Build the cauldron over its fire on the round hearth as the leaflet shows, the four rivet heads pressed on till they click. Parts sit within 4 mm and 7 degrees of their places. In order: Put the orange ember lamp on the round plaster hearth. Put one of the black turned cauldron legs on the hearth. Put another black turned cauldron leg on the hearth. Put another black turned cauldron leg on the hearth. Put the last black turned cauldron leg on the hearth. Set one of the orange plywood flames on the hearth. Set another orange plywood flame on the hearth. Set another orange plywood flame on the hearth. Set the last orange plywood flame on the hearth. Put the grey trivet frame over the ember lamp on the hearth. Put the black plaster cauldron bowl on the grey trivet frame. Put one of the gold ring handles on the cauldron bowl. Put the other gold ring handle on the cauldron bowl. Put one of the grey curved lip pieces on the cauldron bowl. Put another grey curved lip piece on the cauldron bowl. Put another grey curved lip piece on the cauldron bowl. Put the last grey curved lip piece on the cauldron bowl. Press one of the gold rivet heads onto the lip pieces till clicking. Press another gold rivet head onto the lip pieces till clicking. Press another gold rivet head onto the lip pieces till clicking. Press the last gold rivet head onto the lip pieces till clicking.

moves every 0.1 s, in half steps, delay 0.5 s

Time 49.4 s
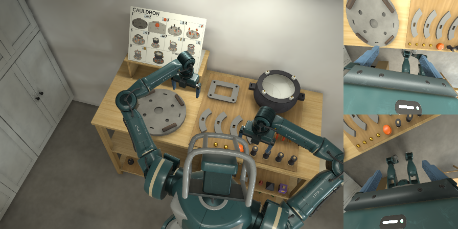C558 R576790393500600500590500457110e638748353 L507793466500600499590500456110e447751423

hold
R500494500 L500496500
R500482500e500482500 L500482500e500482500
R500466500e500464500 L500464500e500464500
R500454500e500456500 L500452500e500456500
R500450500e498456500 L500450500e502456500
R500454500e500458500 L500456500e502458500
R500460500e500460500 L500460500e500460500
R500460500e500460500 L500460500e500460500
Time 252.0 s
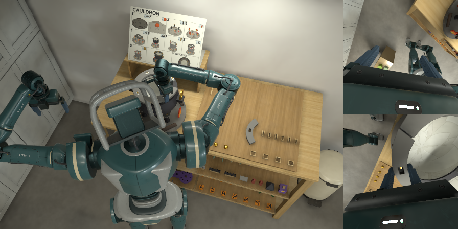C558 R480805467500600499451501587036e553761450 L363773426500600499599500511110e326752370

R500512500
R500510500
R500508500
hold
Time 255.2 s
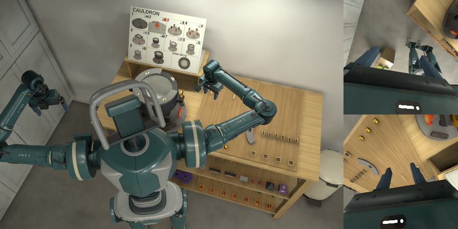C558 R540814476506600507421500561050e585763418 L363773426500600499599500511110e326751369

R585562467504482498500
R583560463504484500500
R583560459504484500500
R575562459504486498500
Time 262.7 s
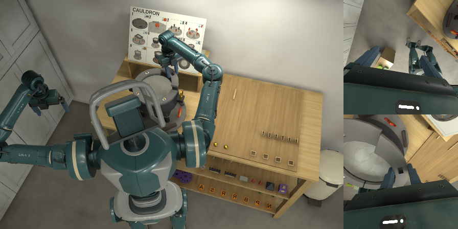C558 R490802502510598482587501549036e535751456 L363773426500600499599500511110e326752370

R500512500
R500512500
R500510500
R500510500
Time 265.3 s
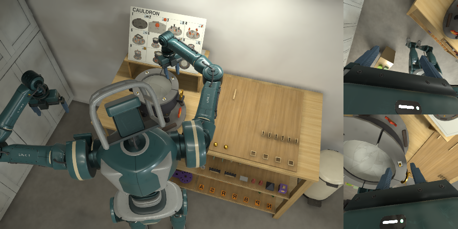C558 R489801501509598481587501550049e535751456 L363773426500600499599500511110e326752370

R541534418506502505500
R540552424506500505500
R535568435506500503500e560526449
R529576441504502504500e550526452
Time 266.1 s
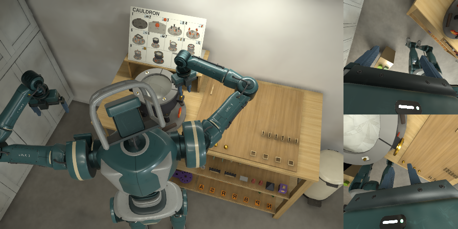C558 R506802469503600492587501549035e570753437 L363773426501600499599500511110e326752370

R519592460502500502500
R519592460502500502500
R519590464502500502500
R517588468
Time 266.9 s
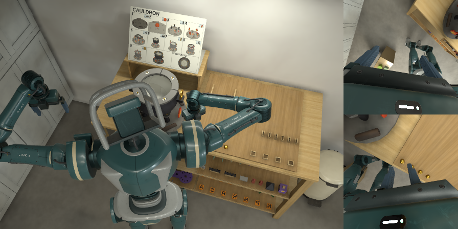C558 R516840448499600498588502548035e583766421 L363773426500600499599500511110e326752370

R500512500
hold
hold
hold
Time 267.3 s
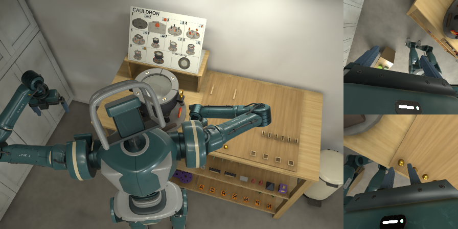C558 R519857443499600499588501548035e584772420 L363773426500600499599500511110e326752370

hold
R500506500
R502514500
R502520498
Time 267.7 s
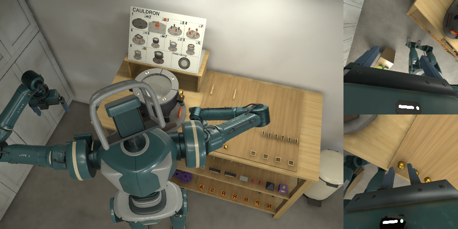C558 R519861443499600499588501548035e583773420 L363773426500600499599500511110e326752370

R500522498e495502508
R500522500
R500516502
R500510500
hold
R500500500
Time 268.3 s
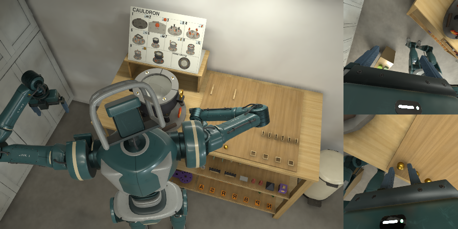C558 R519863443499600499588501548035e582774421 L363773426500600499599500511110e326752370

R500498500502500500465
hold
R500500500500500500500
hold
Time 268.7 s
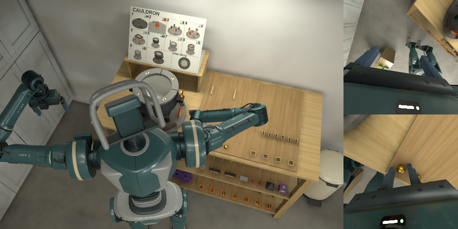C558 R519867443499600499588502548035e581775422 L363773426500600499599500511110e326752370

hold
hold
R500488500
R498472500
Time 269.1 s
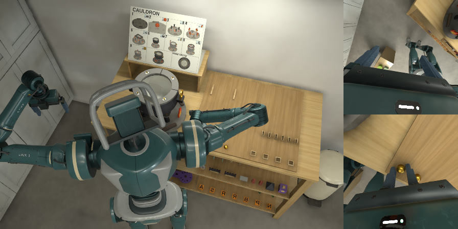C558 R519867443499600500588501548023e581775422 L363773426500600499599500511110e326752370

R492446505500498500500
R487424509500494500500
R477410516498490500500
R468406519498488500500
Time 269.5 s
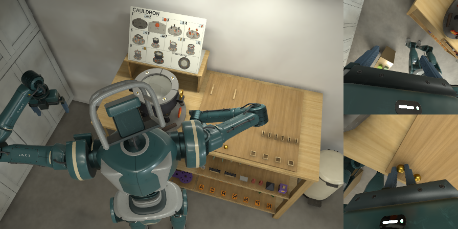C558 R519867442499600499588501548021e581775422 L363773426500600499599500511110e326752370

R462404521500484500500e486468527
R462402523500480500500e479462534
R460404526498476500500
R460404526498476500500
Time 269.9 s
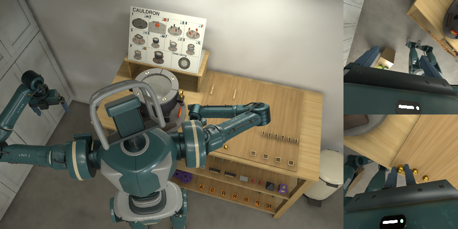C558 R517853444499600500586501551021e583771421 L363773426500600499599500511110e326752370

R460406526500474500500
R458408526500472500500
R454408528500468500500
R452414530500466500500
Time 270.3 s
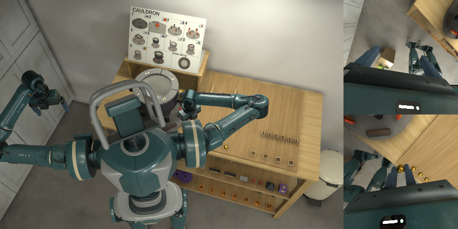C558 R509832449499600500578501562021e581764426 L363773426500600499599500511110e326752370

R448424531500466500500e451460538
R445438533500464500500
R441464535500466500500
R441490535500470500500
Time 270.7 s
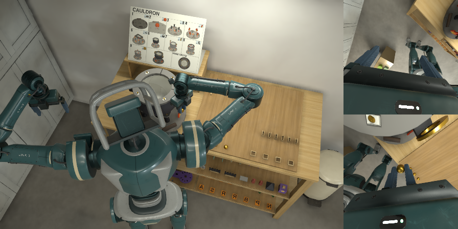C558 R500811455499600499563501577021e574757434 L363773426500600499599500511110e326752370

R454518528502478500500
R471536519502488502500
R489536509
R496526502
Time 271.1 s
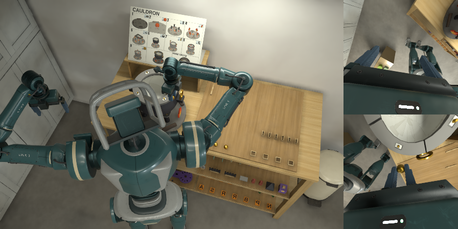C558 R489795462500600499540501592021e563748443 L363773426500600499599500511110e326752370

R500514498500500500500
R500504498
hold
hold
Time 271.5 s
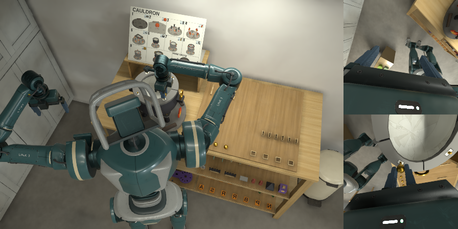C558 R480800467500600499527501596021e553749449 L363773426500600499599500511110e326752370

hold
R500502500
R500506500
R500510500500500498500
R500512500
R500512500
R500510500
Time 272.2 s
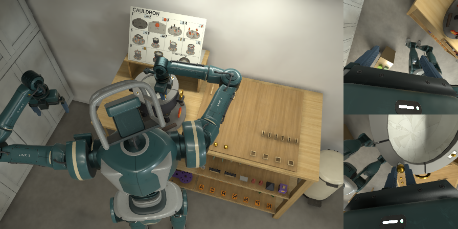C558 R480802467499600499527501596021e553751450 L363773426500600499599500511110e326752370

R502510500
R500512500
R500512500
R500512500
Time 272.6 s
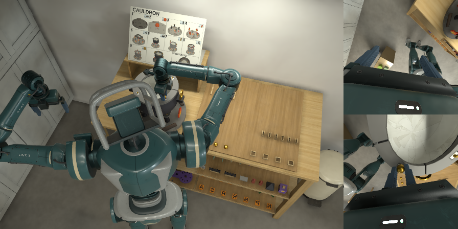C558 R480804467500600499527501596021e552752450 L363773426500600499599500511110e326752370

R500518500
R500500502
hold
hold
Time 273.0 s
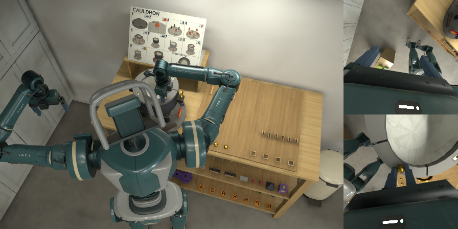C558 R480806467500600499527501596021e552753450 L363773426500600499599500511110e326752370

hold
hold
R500500502500500500514
hold
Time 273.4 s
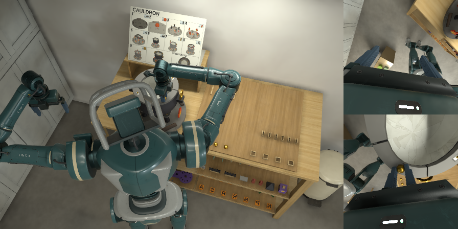C558 R480807467500600499527501596021e553753450 L363773426500600499599500511110e326752370

R500500500
hold
hold
hold
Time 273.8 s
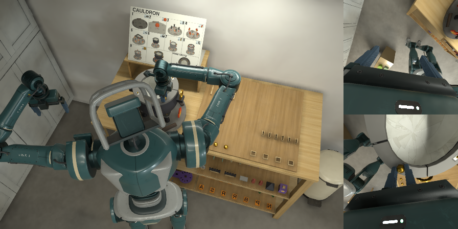C558 R480807467500600499527501596022e552753450 L363773426500600499599500511110e326752370

R500486500
R500470500
R500456500
R504452496500502500500
R533468483500510500500
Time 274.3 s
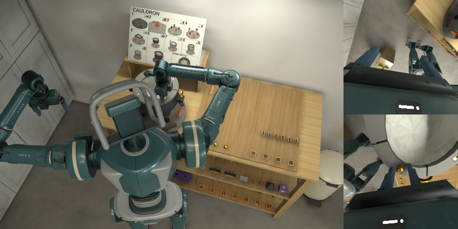C558 R480807467500600499527501596035e552753450 L363773426500600499599500511110e326752370

R565496466500520500500
R581524459500530502500
R581550457498534500500e579520443
R573568460498536498500
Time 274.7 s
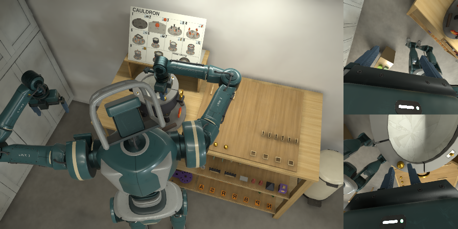C558 R480799467500600499527501596035e552751450 L363773426500600499599500511110e326752370

R569576462500536500500
R567580466500534500500
R564582468500532500500
R560584469500532500500
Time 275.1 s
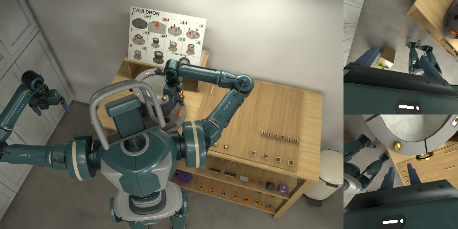C558 R494801460499600500543501590035e564751442 L363773426500600499599500511110e326752370

R559586467500530500500
R560588469500528500500
R560588469500524500500
R558590471500520498500
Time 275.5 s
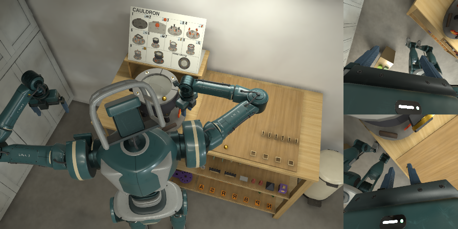C558 R509818452499600499566501575035e578758429 L363773426500600499599500511110e326752369

R552588473500516498500
R538578479500512500500
R525566486
R511546493500502500500
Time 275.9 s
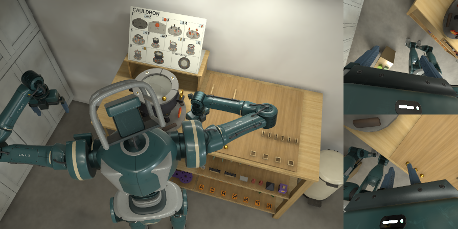C558 R522837445499600499581501558035e587764414 L363773426500600499599500511110e326752369

R504530498
R500514500
hold
hold
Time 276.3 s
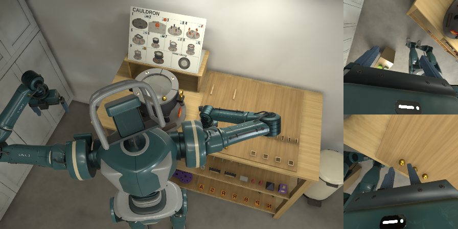C558 R531855439499600499587501549035e590767406 L363773426500600499599500511110e326752369

hold
hold
R500506500
R500514500
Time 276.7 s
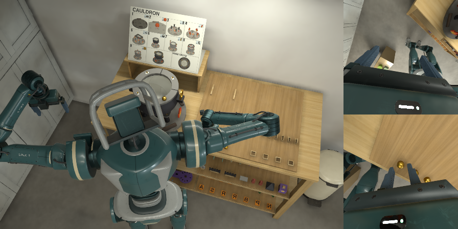C558 R532861439499600499588501548035e590769407 L363773426500600499599500511110e326752369

R498520500e495502514
R500522500
R500520502
R500516498
R500508500
hold
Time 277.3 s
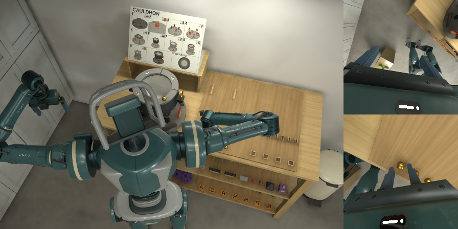C558 R532863439499600499587501548035e589770408 L363773426500600499599500511110e326752370

hold
R500500500500500500465
hold
hold
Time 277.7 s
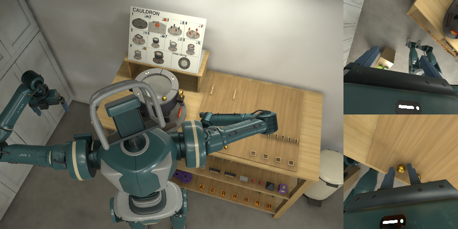C558 R532867439499600499588501548035e588771410 L363773426500600499599500511110e326752370

hold
hold
hold
R500488500
R500470500
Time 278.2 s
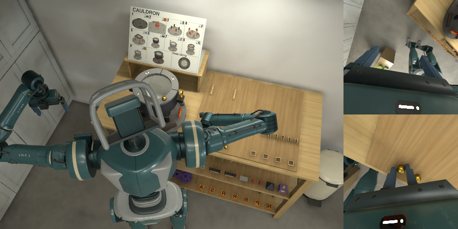C558 R532867439499600499588501548021e588771410 L363773426500600499599500511110e326752370

R496446502
R487426507
R473416512
R458410520
R448412523
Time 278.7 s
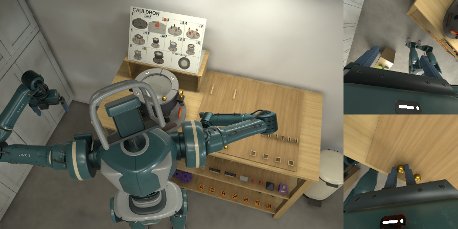C558 R532866439499600499587501548021e589770410 L363773426500600499599500511110e326752370

R442414525
R440414527e473482561
R440414527e469474563
R440414527e465472563
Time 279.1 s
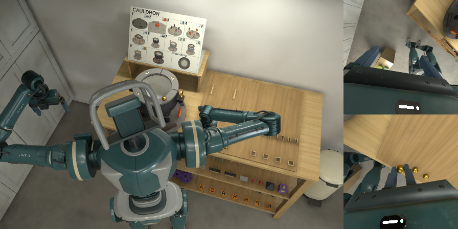C558 R529851440499600500587501548021e590767407 L363773426500600499599500511110e326752370

R438416527500502502500e457470562 Le500500498
R436418528
R432422530
R427430532
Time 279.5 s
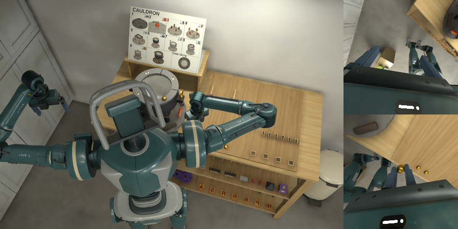C558 R517831446499600499587501549021e586764417 L363773426500600499599500511110e326752370

R423436533
R419444535
R413454538500498500500e416466551
R409468538
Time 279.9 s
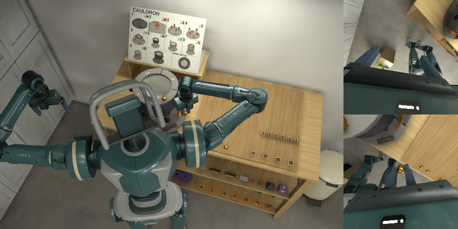C558 R504813452499600500588501548021e577757431 L363773426500600499599500511110e326752369

R405480540
R405492542
R405502542
R407510540
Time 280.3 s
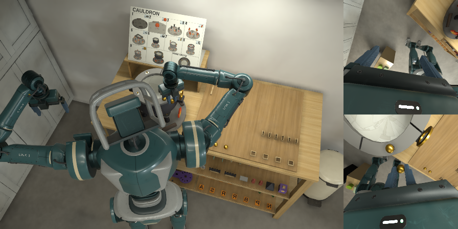C558 R487798459499600499588501548021e561750445 L363773426500600499599500511110e326752370

R413518538e411502514
R434530528502500500500
R458536520
R481534512
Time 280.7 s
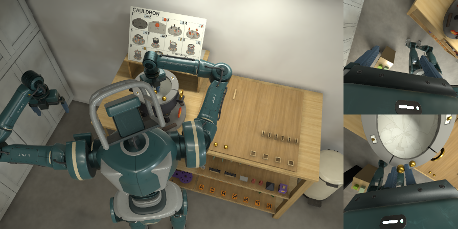C558 R466793468500600498587501549021e540746454 L363773426500600499599500511110e326751369

R496526504
R500514500
hold
hold
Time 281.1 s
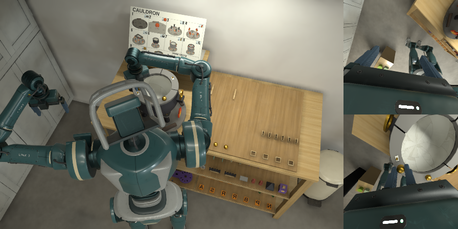C558 R448797476500600498587501549021e521747458 L363773426500600499599500511110e326752369

hold
hold
R502502500
R502508500498500500500
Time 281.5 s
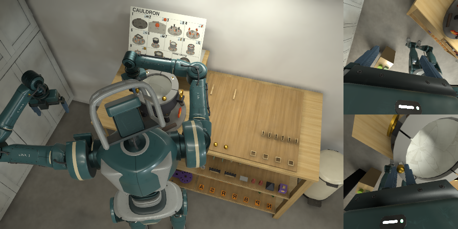C558 R445802477500600499587501549021e518750458 L363773426500600499599500511110e326751369

R502510500
R500512500
R500512500
R500512500
R500510500
R500510500
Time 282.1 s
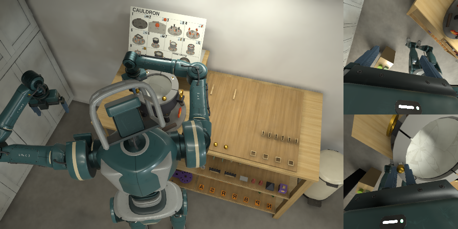C558 R446803477500600498587501549021e518750458 L363773426500600499599500511110e326751369

R500512500
R500514500
R500518500
R500520500
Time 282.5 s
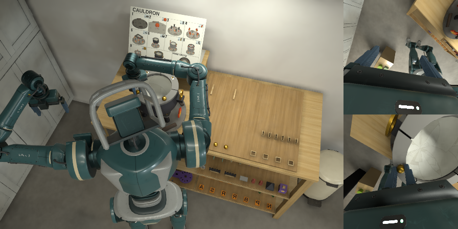C558 R446806477500600498587501549021e518752459 L363773426500600499599500511110e326752369

R500500502500500500500
hold
hold
hold
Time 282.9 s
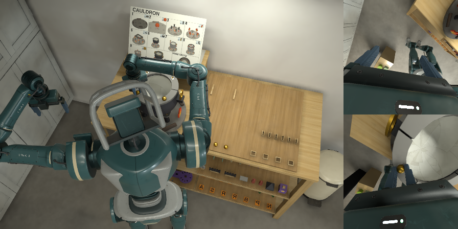C558 R446807477499600499587501549021e518753459 L363773425500600499599500511110e326751369

hold
R500502502500500500514
hold
R500500500
hold
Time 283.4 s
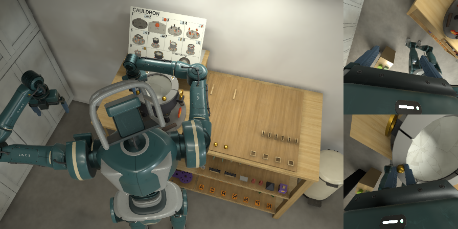C558 R446807477499600499587501549021e518753459 L363773426500600499599500511110e326752369

hold
hold
R500486500
R500472500
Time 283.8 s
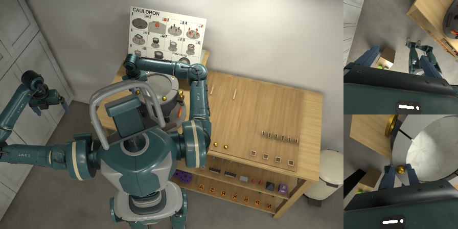C558 R446807477499600499587501549035e518753459 L363773426500600499599500511110e326752369

R500460500
R506454497
R539464485500506500500
R574480470500512500500e580486491
R595494462498516500500e597494486
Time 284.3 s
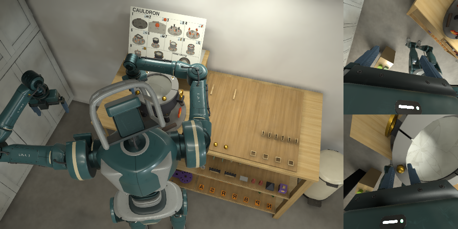C558 R446806477499600499587501549035e518752459 L363773426500600499599500511110e326751369

R599504459498520500500e599504479
R599512459498522500500e602508471
R599514459498524500500e599508463
R597516460498524498500e593508458
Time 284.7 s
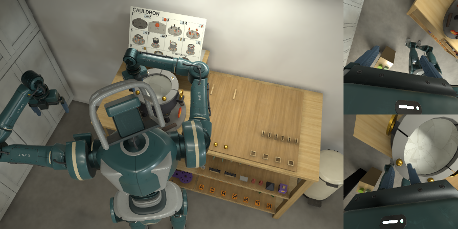C558 R449797476499600499588501548035e522748458 L363773426501600499599500511110e326752369

R593518460498524498500
R581524465500522498500
R570534470500520500500
R568550472498520500500
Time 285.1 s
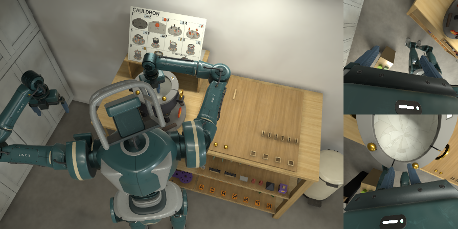C558 R470797467499600499594502535035e544748453 L363773426501600499599500511110e326751369

R572564470498520498500
R576570469500520498500
R576570469500522500500
R575570467500520500500
